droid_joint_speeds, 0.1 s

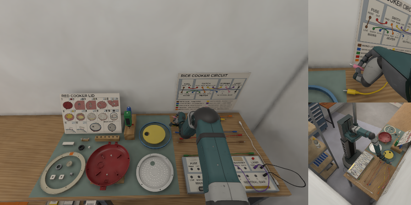R joints -5 70 87 -47 37, 772 98 76, 55 42 -73, 83 -41 39, 0, tips 19 35 106, 19 55 108, 7 45 63. Torso joints 724. Base. Camera 24 182 883, 74 8 -66, 10 -99 0

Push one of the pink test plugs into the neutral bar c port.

[0.07, -0.20, 0.43, -0.67, -0.63, 1.00, 0.000, 0.000, 0.000, 0.000, 0.000, 0.000, 0.000, 0.000, 0.000, 0.000, 0.000, 0.000, 0.00]
